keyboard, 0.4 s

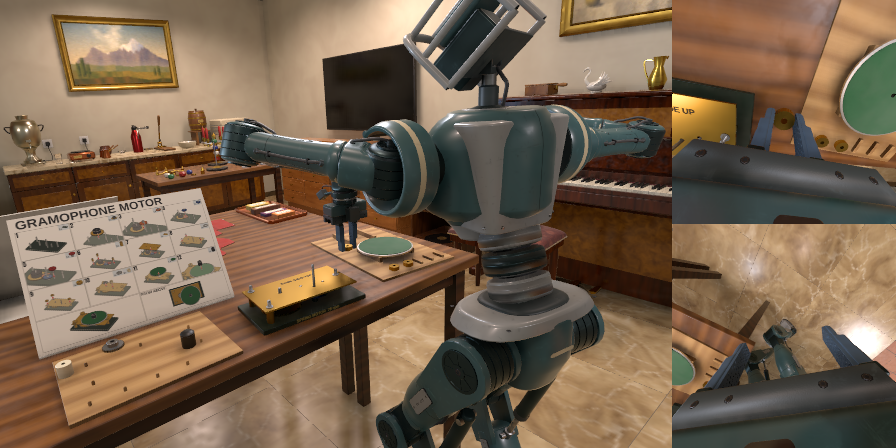R 523 298 1265, 0 100 -1, 99 0 -14, 101. L 7 386 1102, 0 100 0, 85 0 53, 26. Base. Camera 1272, -2 28 96, 100 6 0

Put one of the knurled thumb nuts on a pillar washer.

L> a60 r7 s47 q34 x5
